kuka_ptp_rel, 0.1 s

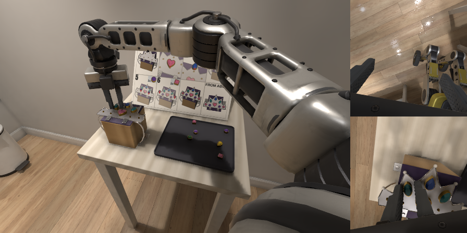R joints 99 25 -101 61 -79 88 -118, 570 -180 882, 0 0 -100, -46 -89 0, 20. L joints 20 117 15 115 -50 109 -149, 259 362 1090, 0 0 -100, 0 -100 0, 110. Torso joints 303. Base. Head -39 39. Camera 106 -54 1187, 60 -49 -63, -63 -78 0

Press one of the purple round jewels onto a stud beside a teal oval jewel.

R: GRIP(28.8)
